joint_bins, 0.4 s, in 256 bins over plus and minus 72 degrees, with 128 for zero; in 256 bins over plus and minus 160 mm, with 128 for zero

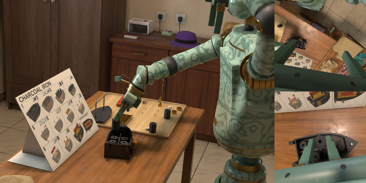R joints 68 13 -73 93 67 -103 -69, 552 3 912, 49 10 -86, -8 -99 -15, 26. L joints -5 131 74 110 -88 146 -172, 243 228 1352, 5 0 -100, -1 100 0, 110. Torso joints 324. Base. Camera 499 1715 1635, -1 -94 -33, -100 -1 6

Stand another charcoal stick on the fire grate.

125 128 126 126 123 133 126 52 128 128 128 128 128 128 128 255 128 128 128 128
